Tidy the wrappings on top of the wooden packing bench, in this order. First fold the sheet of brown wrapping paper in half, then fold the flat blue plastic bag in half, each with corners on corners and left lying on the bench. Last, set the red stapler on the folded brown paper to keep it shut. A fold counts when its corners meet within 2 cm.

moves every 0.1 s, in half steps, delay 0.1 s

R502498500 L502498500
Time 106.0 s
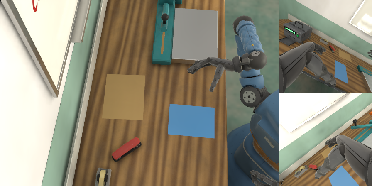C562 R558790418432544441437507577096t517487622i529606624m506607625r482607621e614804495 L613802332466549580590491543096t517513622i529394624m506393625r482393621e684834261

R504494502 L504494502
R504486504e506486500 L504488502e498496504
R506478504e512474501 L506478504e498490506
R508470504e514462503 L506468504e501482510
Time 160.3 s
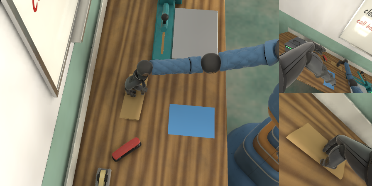C562 R493871444532595496406532511026t517525623i525567624m506568624r486567621e578820456 L613734332466549580590491543096t517513622i529394624m506393625r482393621e691773280

R510502501504500534500t500501500i500501500m500501500r500498500
R512504501504500536500t500503500i500499500m500499500r500498500
R512504499504500534500t500499500r500502500
R510504497504500534500t500501500r500498500
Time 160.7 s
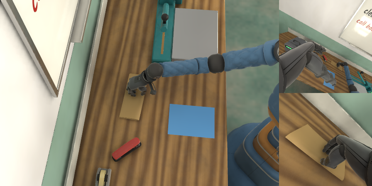C562 R494872444507600500401507511022t517528623i525566624m506568624r486564621e589835464 L613734332466549580590491543096t517513622i529394624m506393625r482393621e691773280

R508504498502500530500t500505499i500498500m500499500
R508504500501500522500t501507499i500497500m500498500
R506506500501500512500r500498500
Ri500498500m500498500r500498500
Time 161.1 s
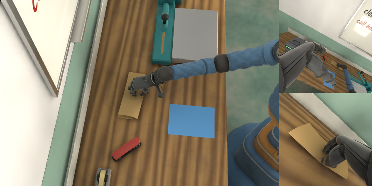C562 R494872444490600501401490511014t517534622i525563624m506566624r486562621e595841468 L614734332466549580590492543096t517513622i529394624m506393625r482393621e691773280

Rr500498500
Rt500498501r500498500
Rt500497501
Ri500501500
R502502502502500498500t500496501r500499500
R502498502499500490500
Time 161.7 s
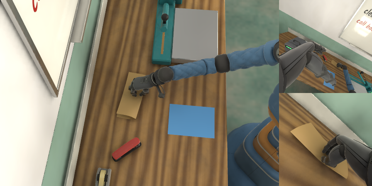C562 R494872444490600501401490511012t517535622i525563624m506565624r486560621e595840468 L613734332466549580590491543096t517513622i529394623m506393625r482393621e691773280

R502492500499500488500t499496501
R502484500500500492500
R502476502
R502474500
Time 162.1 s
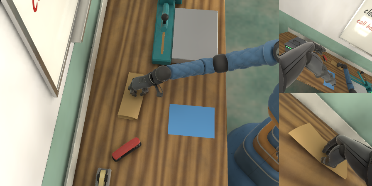C562 R494871444497600501401497511016t517532623i525563624m506565624r486559621e592838467 L613734332466549580590491543096t517513622i529394624m506393625r482393621e691773280

R502476500t500496501i500503501m500501501r499507500
R504478500
R504482500i500502500m500501500
hold
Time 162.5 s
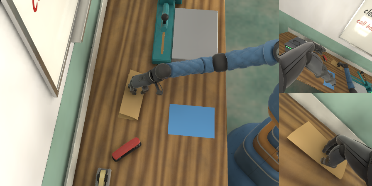C562 R494867444497600500401497511021t517528624i525566625m506566625r486565621e592837467 L613734332466549580590491543096t517513622i529394624m506393625r482393621e691773280

hold
R502496500
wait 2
R506488500
R508478500
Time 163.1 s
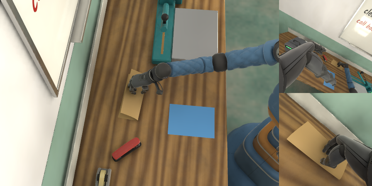C562 R494866444497600500401497511022t517528624i525566624m506566625r486566621e592837467 L613734332466549580590491543096t517513622i529394623m506393625r482393621e691773280

R508474500
R510474499
R512478499
R512482499
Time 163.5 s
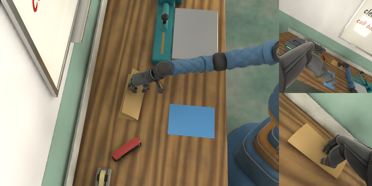C562 R496861443497600500401497511022t517528624i525566624m506566625r486566621e592837468 L613734332466549580590491543096t517513622i529394624m506393625r482393621e691773280

R508488500
hold
hold
hold
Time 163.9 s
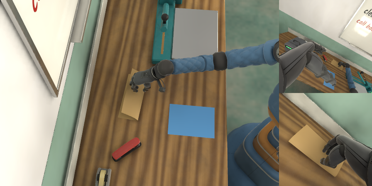C562 R497860443497600500401497511022t517528624i525566624m506566624r486566621e592837469 L613734332466549580590491543096t517513622i529394623m506393625r482393621e691773280

R504496500
hold
R510504507496504496500
R519512513493506490500
R525518519491506484500
R527520523489508481500
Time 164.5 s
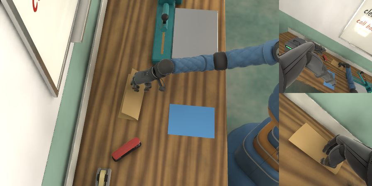C562 R499862445502600497401502514022t517528624i525566624m506566625r486566621e593837470 L613734332466549580590491543096t517513622i529394624m506393625r482393621e691773280

R525520523489508481500
R523520519491506484500
R515522511493504490500
R508522506
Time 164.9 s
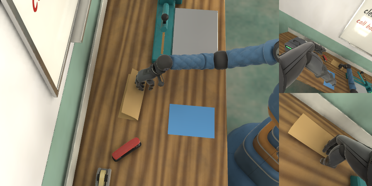C562 R504867449514598489403516519022t517528624i525566624m506566624r486566621e594838471 L613734332466549580590491543096t517513622i529394624m506393625r482393621e691773280

R504522502
R502516502
R504490504
R507468514
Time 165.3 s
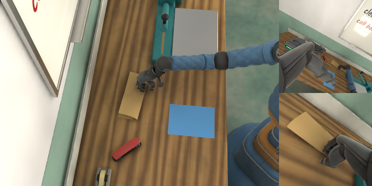C562 R505871450515598488403517519022t517528624i525566624m506565624r486566621e595839471 L613734332466549580590491543096t517513622i529394623m506393625r482393621e691773280

R510470538
R515484557
R513500549
R508512532
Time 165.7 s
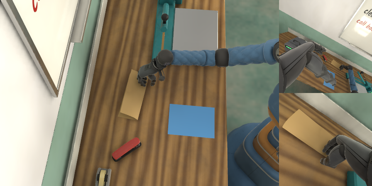C562 R507867459515598488403517519022t517528624i525566624m506566624r486566621e597838477 L613734332466549580590491543096t517513622i529394624m506393625r482393621e691773280

R505522514
R502520504
R504500500
R506476498
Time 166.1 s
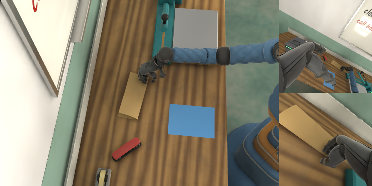C562 R507872462515598488403517519022t517528624i525566624m506565624r486566621e598839477 L613734332466549580590491543096t517513622i529394624m506393625r482393621e691773280

R506466498
R506468500
R504482500
hold
